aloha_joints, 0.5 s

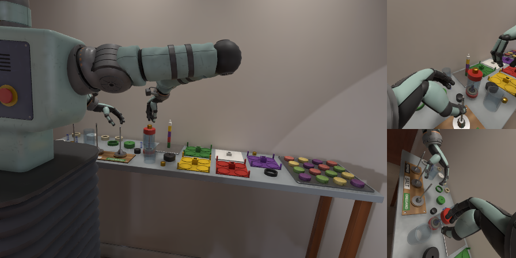R joints 52 99 -57 136 91 -46 31, 369 -256 1046, 0 0 -100, 77 64 0, 16, tips 13 25 104, 20 54 105, 5 54 105. L joints 66 37 -74 120 43 -62 130, 388 -92 1011, -13 -66 -74, -98 19 0, 49, tips 13 -9 104, 20 -71 106, 5 -71 105. Torso joints 317. Base. Camera -522 -515 1244, 97 9 -24, 11 -99 8
[1.150, 0.638, -1.300, 2.089, 0.752, -1.082, 2.262, 0.61, 0.013, -0.009, 0.104, 0.020, -0.071, 0.106, 0.005, -0.071, 0.105, 0.908, 1.723, -0.994, 2.375, 1.591, -0.796, 0.544, 0.20, 0.013, 0.025, 0.104, 0.020, 0.054, 0.105, 0.005, 0.054, 0.105, 0.317, 0.000, 0.000, 0.000]

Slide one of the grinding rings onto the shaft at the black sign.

[1.127, 0.871, -1.288, 2.077, 0.827, -1.020, 2.175, 0.68, 0.013, -0.006, 0.104, 0.020, -0.073, 0.106, 0.005, -0.072, 0.105, 0.907, 1.723, -0.995, 2.374, 1.590, -0.794, 0.543, 0.20, 0.013, 0.026, 0.104, 0.020, 0.053, 0.105, 0.005, 0.055, 0.105, 0.318, 0.000, 0.000, 0.000]
